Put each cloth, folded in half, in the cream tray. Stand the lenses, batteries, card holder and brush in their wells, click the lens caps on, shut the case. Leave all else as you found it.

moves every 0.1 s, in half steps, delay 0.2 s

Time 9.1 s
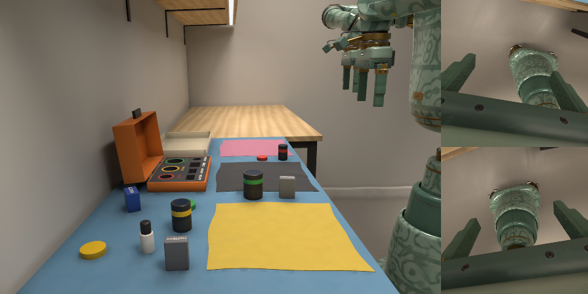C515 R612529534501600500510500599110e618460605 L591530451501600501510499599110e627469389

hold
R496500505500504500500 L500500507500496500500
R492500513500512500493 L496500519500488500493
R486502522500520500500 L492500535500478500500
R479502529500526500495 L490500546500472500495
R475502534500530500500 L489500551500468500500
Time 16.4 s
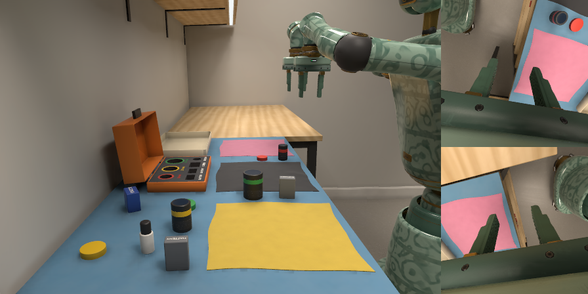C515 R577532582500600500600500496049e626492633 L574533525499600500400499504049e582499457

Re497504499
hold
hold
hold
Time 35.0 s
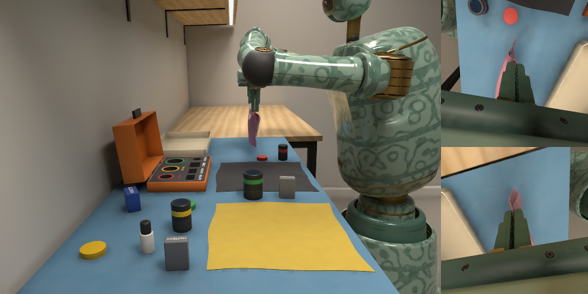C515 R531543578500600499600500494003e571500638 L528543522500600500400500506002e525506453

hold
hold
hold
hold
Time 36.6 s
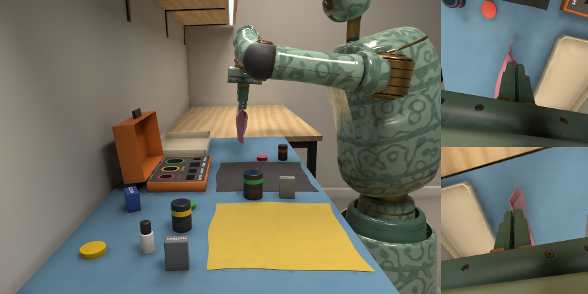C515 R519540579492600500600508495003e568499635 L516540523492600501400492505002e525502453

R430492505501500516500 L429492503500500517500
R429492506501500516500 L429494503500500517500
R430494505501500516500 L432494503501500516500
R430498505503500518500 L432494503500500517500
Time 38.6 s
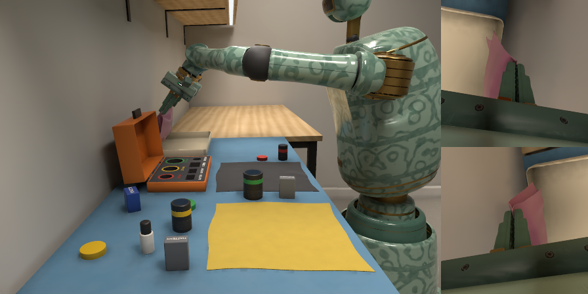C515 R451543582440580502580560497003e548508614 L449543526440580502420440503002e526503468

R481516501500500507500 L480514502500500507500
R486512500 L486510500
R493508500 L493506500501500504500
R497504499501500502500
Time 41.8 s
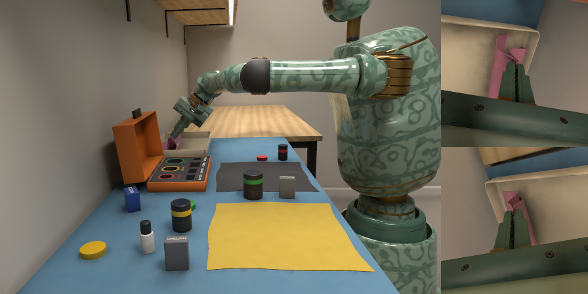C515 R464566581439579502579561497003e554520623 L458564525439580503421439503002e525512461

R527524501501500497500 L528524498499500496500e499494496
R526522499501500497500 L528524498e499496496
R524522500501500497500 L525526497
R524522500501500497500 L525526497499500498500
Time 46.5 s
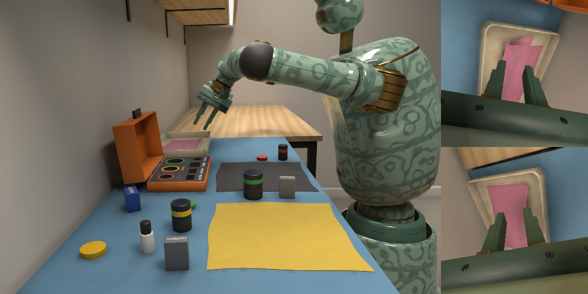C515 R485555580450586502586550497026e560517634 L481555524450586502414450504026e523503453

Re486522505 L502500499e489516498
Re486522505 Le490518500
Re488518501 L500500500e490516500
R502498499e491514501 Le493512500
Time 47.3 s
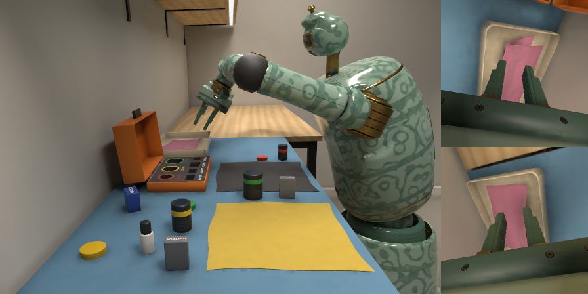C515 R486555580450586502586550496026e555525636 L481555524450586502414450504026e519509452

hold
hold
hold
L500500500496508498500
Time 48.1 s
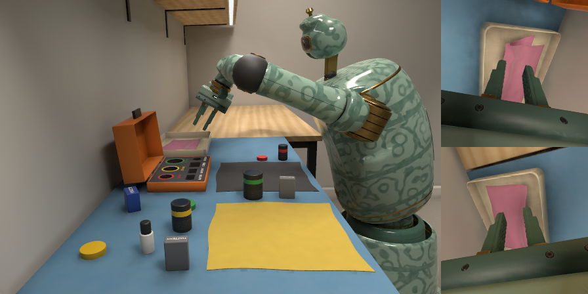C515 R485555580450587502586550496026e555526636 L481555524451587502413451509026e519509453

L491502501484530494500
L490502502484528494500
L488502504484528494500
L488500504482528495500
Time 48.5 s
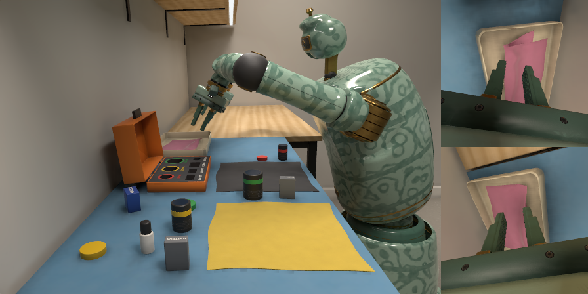C515 R485556580450587502586550496026e555526636 L479556525455589502416457533026e519508454

L487502502482530495500
L484502501484530494500
L484504501483528493497
L483504504484528494500
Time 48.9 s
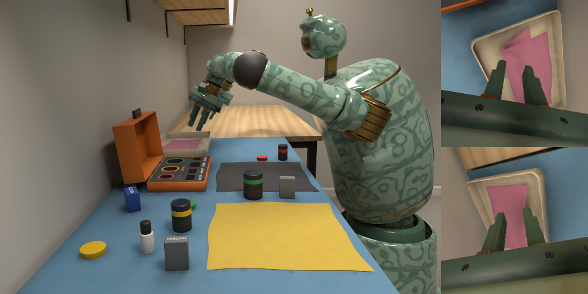C515 R485556580450587502586550496026e555526636 L476556526459591500424466555026e520507457

L483502504484528494500
L482504503484528494500
L481504504482528495500
L481506504482530495500
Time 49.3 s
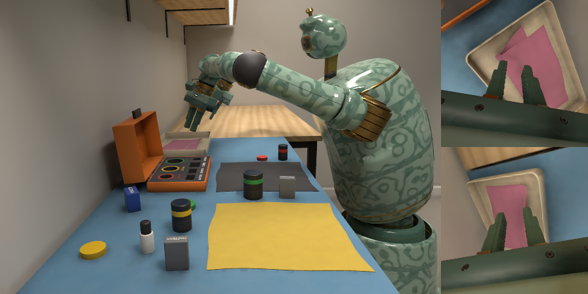C515 R485556580450587502586550496026e555526636 L472557526463593497437477574023e520507462

L480506502484530494500
L480506502484528494500
L478506503484528494500
L477510506487530495500
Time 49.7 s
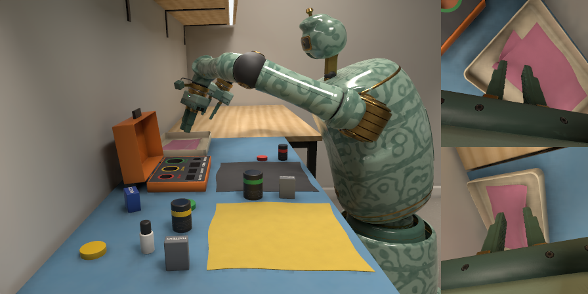C515 R485556580450587502586550496026e555526636 L467559527466594493454490588023e520508467

L474518508491532494500
L468532510498532494500
L465544510500532493500
L468548510502532492500
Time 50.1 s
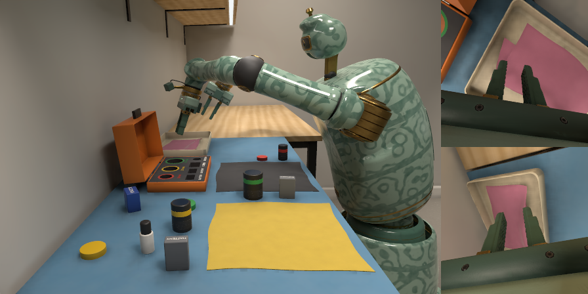C515 R485556580450587502586550496026e555526636 L462562528469595492475500597023e520511474

L475548510503532493500
L486540505502522496500
L496528501501512497500
L500520500
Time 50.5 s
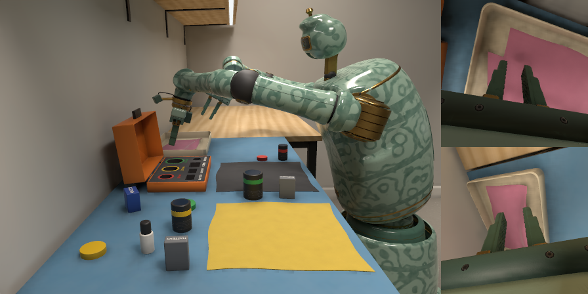C515 R485556580450587502586550496026e555526636 L455572530473596500499500600023e518520477

L501518502
L502514499
L502506499
L502500499501500502497
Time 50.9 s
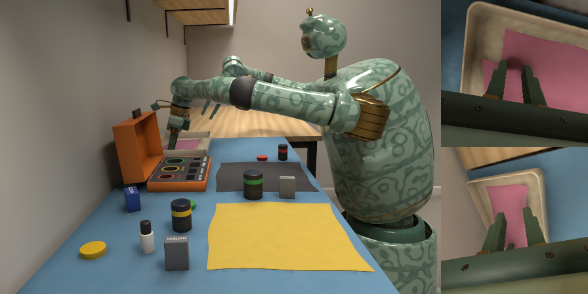C515 R485556580450587502586550496026e555526636 L454578530475597501504500600023e517523477

hold
hold
hold
hold
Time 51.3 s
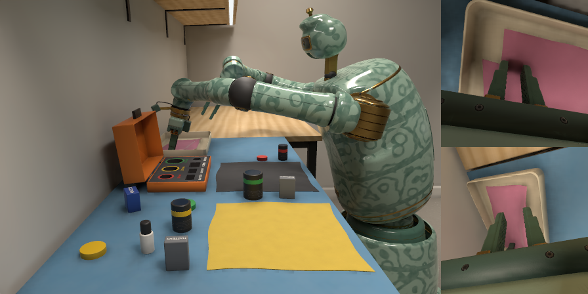C515 R485556580450587502586550496026e555526636 L454579530474597502504499600020e517524476

hold
L504500499500498500503
L509500496500496500500
L515500494500492500497
L517500493500492500500
L515500494500494500500
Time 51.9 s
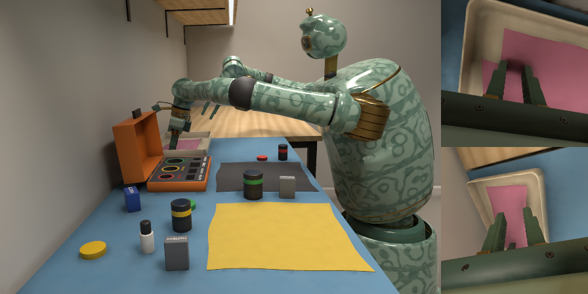C515 R485556580450587502586550496026e555526636 L455579530474597501503499600023e517523475

L511502495500494500500
hold
hold
L502500499499500498503
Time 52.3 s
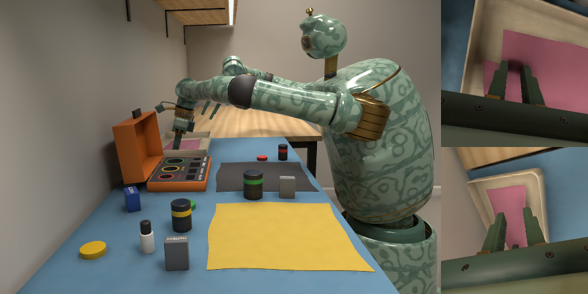C515 R485556580450587502586550496026e555526636 L458579529474596500497499600020e517522472

hold
L502500499500500500497
hold
hold
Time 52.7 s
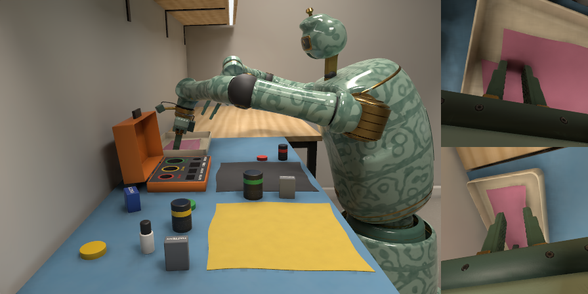C515 R485556580450587502586550496026e555526636 L458579529474597499497500600023e517522472

hold
hold
L495500503500502500500
L489500505500506500500
L481500508500510500503
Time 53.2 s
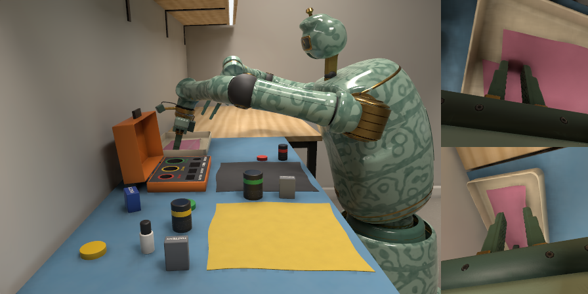C515 R485556580450587502586550496026e555526636 L458579529474597499497500600020e517521472

L478500508500510500500
L481500508500508500497
L486500505500506500500
hold
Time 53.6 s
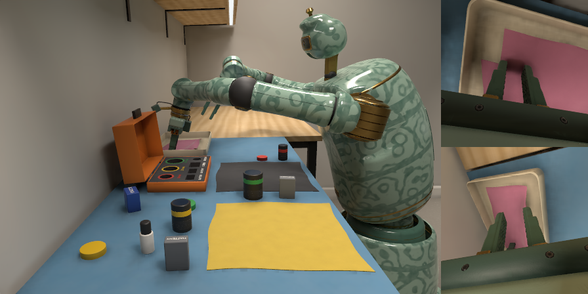C515 R485556580450587502586550496026e555526636 L454579530475597501503500600022e517523476

L498500501
hold
hold
hold
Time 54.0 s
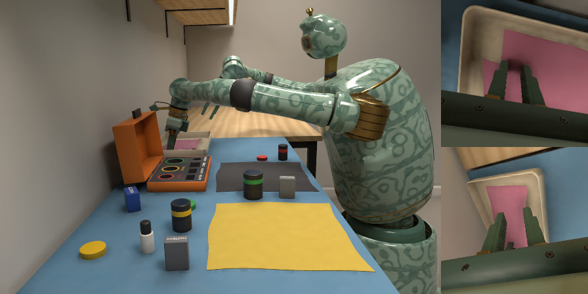C515 R485556580450587502586550497026e555526636 L453579531475597501505500600020e518525479

hold
L502486499501498502500
L504470499501494502500
L509452499500492500503
L513444498500490500503
L517446496500486500500
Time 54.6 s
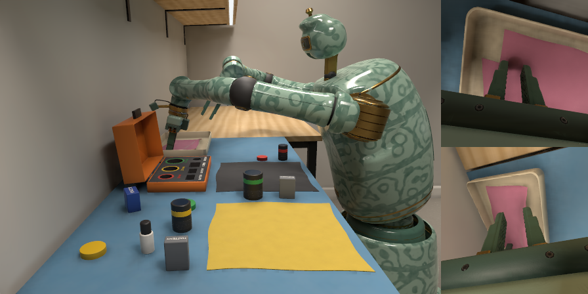C515 R485556580450587502586550496026e555526636 L453576531474597501503499600020e518523478

L522452492500480500500
R503498498501500502500 L533456484501474497500
R504496495499500503500 L543458475501470497500
R504496492499500503500 L554462462502468496500
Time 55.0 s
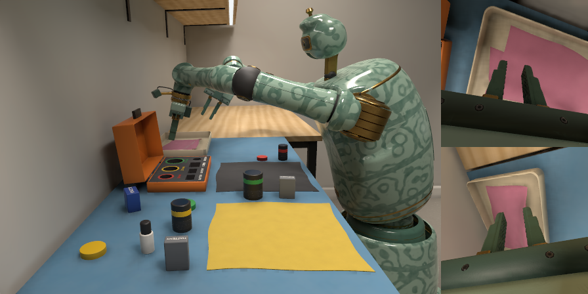C515 R485556580450587502586550496026e555526636 L456565530474597499493499600023e520516478

R504496492499500503500 L565464453502466496500
R506496488 L572466443501464494500e505466423
R508494487501500502500 L578468436501464494500e511468417
R507496485502500503500 L577470432501466494500
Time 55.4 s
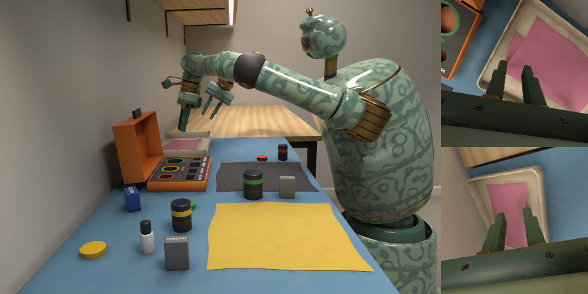C515 R486555579448586502586552496026e555526636 L467557523477597494470499595023e521507467

R506496484501500504500 L576474430501466494503
R506496484 L571478431503466493500
R505496482499500503500 L564480431503466493500
R502498479499500503500 L555484435504466495500
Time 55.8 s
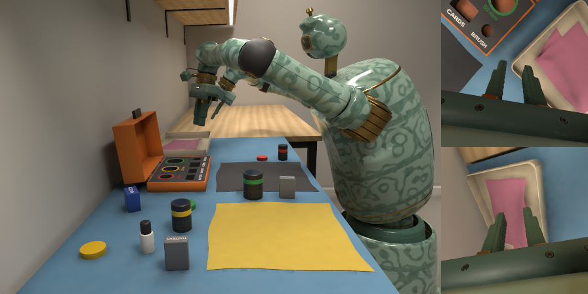C515 R487555576446584502584554497026e554525635 L483550509482598490447499584026e524500450

R501500473501500504500 L550486439504464495500
R499502464501500504500 L546488436507464495500
R498506455501500504500 L542488437507466495500
R498508445499500506500 L539490434507466495500
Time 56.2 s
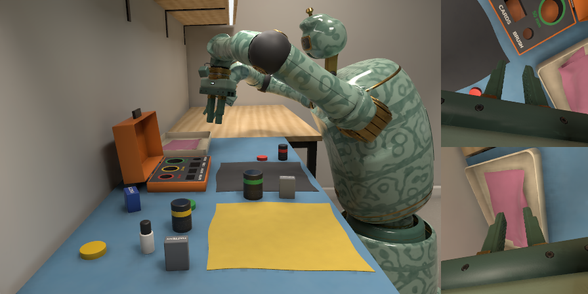C515 R487554571444583502583556497026e551524632 L495547496488599489427499568026e528498435

R497510436499500506500 L538490432507466495503
R496512427500500507500 L537490431507466495500
R494514421 L534492430507466495500
R494516414501500504500 L530494428507468495500e537526433
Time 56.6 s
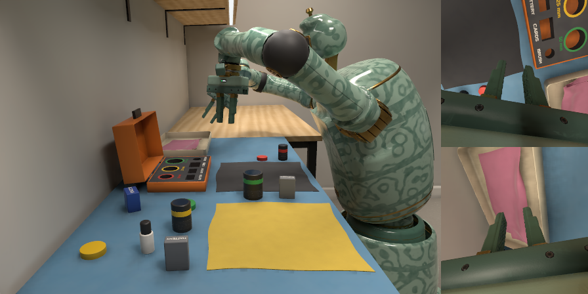C515 R487556560442581502581558497026e545524625 L504545482493599492412498548026e534499420

R493516410499500506500e460486425 L528494427507468495500e534536433
R493518405499500506500e467476418 L525494424507466495500e540538435
R493516405500498507500e472472415 L522496426505466497500
R494514421e480478426 L517498440505474497500
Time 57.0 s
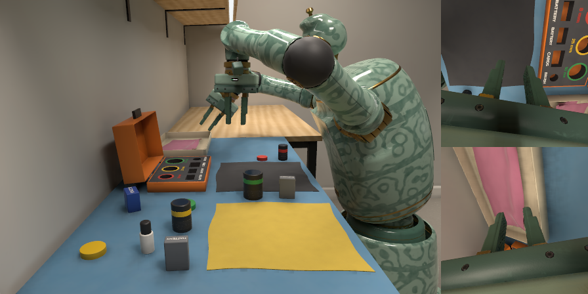C515 R485560542439579503579561496026e536522611 L510543466497600496403498525029e542505406

R497510446499500503500e490482446 L510498459503482498500
R499504474e495492472 L505498479
R502500492e500494493
Re501500504
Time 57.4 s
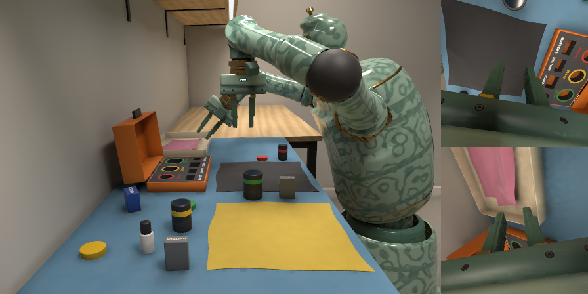C515 R483563525436577503577564497026e531517595 L514543454500600500400500505029e550510396

hold
hold
R491506501
R481518501
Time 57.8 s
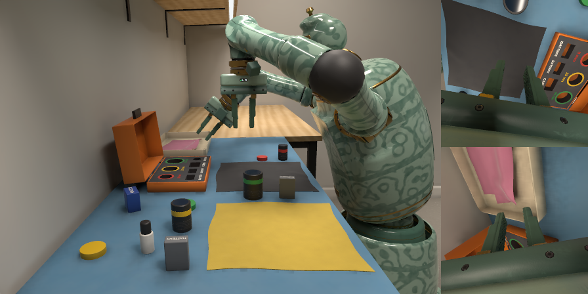C515 R483564524436577503577564497026e531517594 L514543453500600500400500504029e550510396

R473526499
R468530500
R471528503
R475526503 L503498501
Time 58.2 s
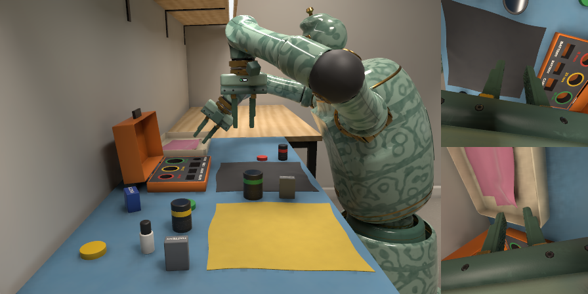C515 R480567524436577503577564497026e530519593 L514543453500600500400500504029e550510396

R481522501
R483520500e498508497
R486516500e499500496
R488512501e499498496
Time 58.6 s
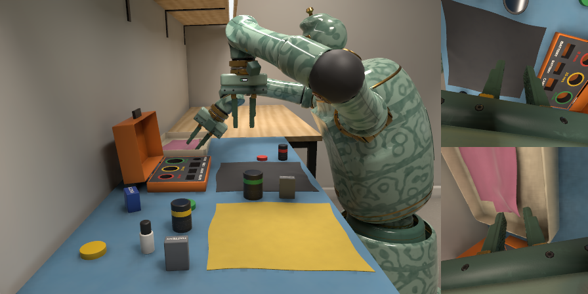C515 R474573525436577503577564497026e529524592 L514543453500600500400500504029e550510396

R493508500e500500500
R496504501
hold
R500500500
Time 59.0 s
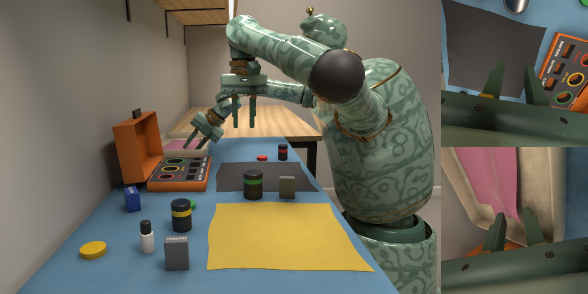C515 R471576525436577503577564497026e529524591 L514543453500600500400500504029e550510396

hold
hold
R500500500500500500492
hold
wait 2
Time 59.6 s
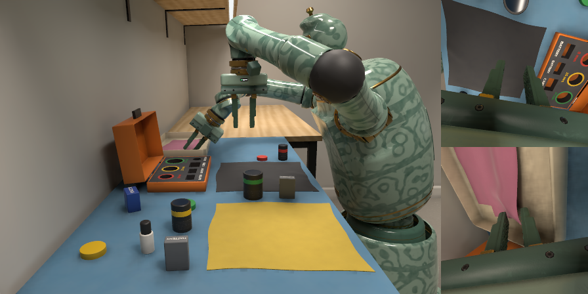C515 R471577525436577503577564497018e529524591 L514543453500600500400500504029e550510396

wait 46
R503498501500500500492
hold
hold
hold
hold
